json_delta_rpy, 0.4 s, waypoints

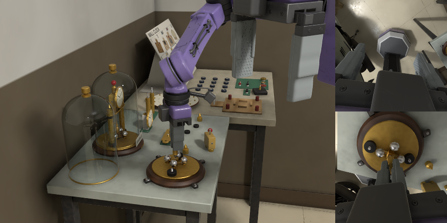R 417 -344 87, 0 -1 -100, -16 -99 1, 8. L 531 125 414, 0 0 -100, 0 -100 0, 94. Base. Camera 836 473 551, -40 -84 -37, -90 44 -2

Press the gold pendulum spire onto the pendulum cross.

{"right": {"position": {"x": -0.8, "y": 0.2, "z": -2.5}, "rotation": {"roll": 0.1, "pitch": -0.1, "yaw": 0.0}, "grip": 0.00}, "left": {"position": {"x": -0.2, "y": 0.1, "z": 0.2}}, "base": {"forward": 0.1, "left": 0.0, "turn_left": 0.0}}
